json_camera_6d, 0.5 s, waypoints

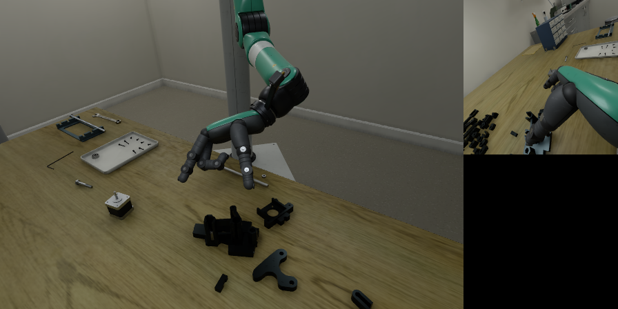R -34 48 583, -17 92 -35, -95 -6 31, 85, tips 21 -14 152, 21 130 153, 9 54 93. Camera 467, -7 -84 -54
{"arm": {"position": [-0.034, 0.048, 0.583], "rotation": [-0.265, -0.385, -0.884, -0.949, -0.059, 0.309], "gripper": 0.085, "thumb": [0.021, -0.014, 0.152], "index": [0.021, 0.130, 0.153], "middle": [0.009, 0.054, 0.093]}}

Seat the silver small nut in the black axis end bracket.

{"arm": {"position": [-0.026, 0.043, 0.592], "rotation": [-0.101, -0.354, -0.930, -0.991, -0.043, 0.124], "gripper": 0.052, "thumb": [0.021, 0.010, 0.153], "index": [0.021, 0.104, 0.153], "middle": [0.009, 0.055, 0.092]}}
